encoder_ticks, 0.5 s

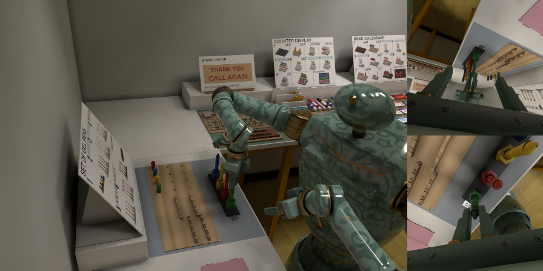R joints 115 60 -93 133 -117 111 93, 395 -229 124, 0 0 -100, -82 -57 0, 15. L joints 91 38 -64 130 116 -77 22, 385 -7 196, -2 -71 -71, 100 -2 0, 80. Torso joints 215. Base. Camera 990 510 901, -45 -72 -53, -87 50 5
3360,2729,991,3563,719,3310,3102,15,3089,2475,1315,3532,3364,1176,2298,80,215,0,0,2048

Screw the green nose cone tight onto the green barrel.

3302,2725,1061,3561,685,3365,3770,10,3095,2474,1316,3533,3367,1175,2301,80,213,0,0,2048
